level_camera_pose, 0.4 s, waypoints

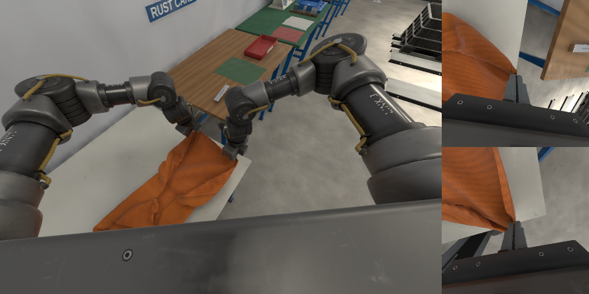R 55 591 318, 0 100 0, 61 0 79, 2. L -108 554 443, 17 92 36, 57 -39 73, 2. Base. Head -5 58. Camera 732, 0 85 53, 100 0 0
R514648329500600500561500579002 L473639361517592536557461573002 B500500500 E500500

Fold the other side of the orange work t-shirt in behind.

R514649329500600500561500579002 L474639360516592535557463573001
